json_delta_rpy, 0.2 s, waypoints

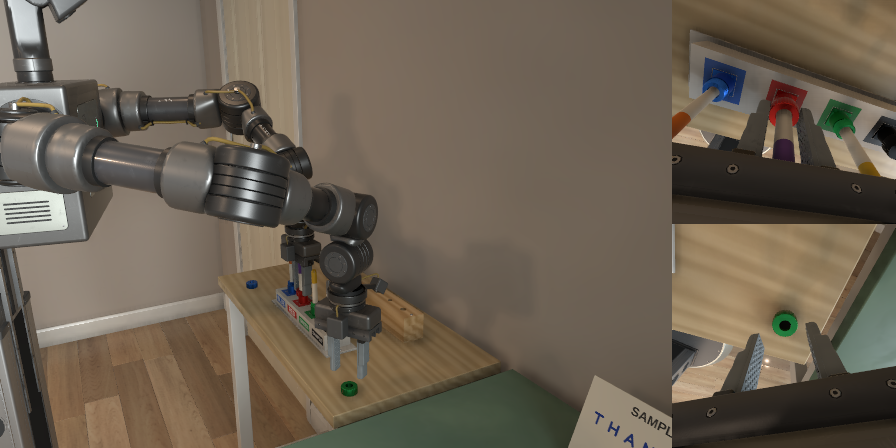R 559 -325 52, 0 0 -100, 69 -72 0, 45. L 540 1 77, 0 0 -100, 31 -95 0, 29. Base. Camera 325 -1184 582, 23 93 -28, 97 -25 -2

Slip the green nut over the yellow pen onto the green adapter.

{"right": {"position": {"x": 0.2, "y": -0.1, "z": -15.2}}, "left": {"position": {"x": 0.2, "y": -0.1, "z": -1.2}, "rotation": {"roll": 0.0, "pitch": 0.0, "yaw": -29.0}, "grip": 0.21}, "base": {"forward": 0.1, "left": 0.0, "turn_left": 0.0}}
